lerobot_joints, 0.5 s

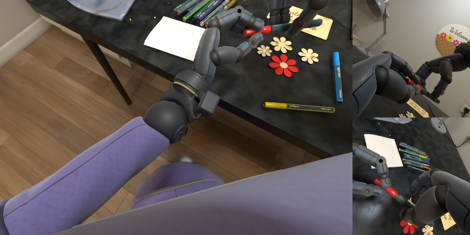R joints 18 41 -25 128 32 -96 42, 394 -249 123, -26 3 -97, 97 0 -26, 21, tips 17 22 106, 26 58 106, 7 58 106. L joints 20 -2 -64 68 31 27 55, 388 -188 116, 5 -100 2, -94 -6 -34, 0, tips 18 -34 105, 26 -48 106, 7 -48 106. Torso joints 345. Camera 208 -14 301, 35 -9 -93, -24 -97 0
{"right_j1.pos": 17.7, "right_j2.pos": 40.6, "right_j3.pos": -24.6, "right_j4.pos": 128.0, "right_j5.pos": 32.0, "right_j6.pos": -96.1, "right_j7.pos": 42.0, "right_grip.pos": 25, "right_thumb_x.pos": 16.8, "right_thumb_y.pos": 21.7, "right_thumb_z.pos": 105.7, "right_index_x.pos": 26.3, "right_index_y.pos": 58.1, "right_index_z.pos": 106.3, "right_middle_x.pos": 7.2, "right_middle_y.pos": 58.1, "right_middle_z.pos": 106.3, "left_j1.pos": 20.2, "left_j2.pos": -2.0, "left_j3.pos": -63.7, "left_j4.pos": 68.5, "left_j5.pos": 31.4, "left_j6.pos": 27.0, "left_j7.pos": 55.5, "left_grip.pos": 0, "left_thumb_x.pos": 17.6, "left_thumb_y.pos": -33.8, "left_thumb_z.pos": 104.8, "left_index_x.pos": 26.3, "left_index_y.pos": -48.3, "left_index_z.pos": 105.6, "left_middle_x.pos": 7.2, "left_middle_y.pos": -48.3, "left_middle_z.pos": 105.6, "t1.pos": 345.0}

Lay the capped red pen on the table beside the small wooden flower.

{"right_j1.pos": 17.3, "right_j2.pos": 40.8, "right_j3.pos": -24.2, "right_j4.pos": 127.9, "right_j5.pos": 32.4, "right_j6.pos": -95.4, "right_j7.pos": 41.9, "right_grip.pos": 14, "right_thumb_x.pos": 16.8, "right_thumb_y.pos": 27.7, "right_thumb_z.pos": 105.7, "right_index_x.pos": 26.3, "right_index_y.pos": 54.1, "right_index_z.pos": 106.3, "right_middle_x.pos": 7.2, "right_middle_y.pos": 54.1, "right_middle_z.pos": 106.3, "left_j1.pos": 20.2, "left_j2.pos": -2.0, "left_j3.pos": -63.7, "left_j4.pos": 68.5, "left_j5.pos": 31.4, "left_j6.pos": 27.0, "left_j7.pos": 55.5, "left_grip.pos": 0, "left_thumb_x.pos": 21.0, "left_thumb_y.pos": -56.0, "left_thumb_z.pos": 94.2, "left_index_x.pos": 26.3, "left_index_y.pos": -33.1, "left_index_z.pos": 96.8, "left_middle_x.pos": 7.2, "left_middle_y.pos": -40.1, "left_middle_z.pos": 101.8, "t1.pos": 345.0}
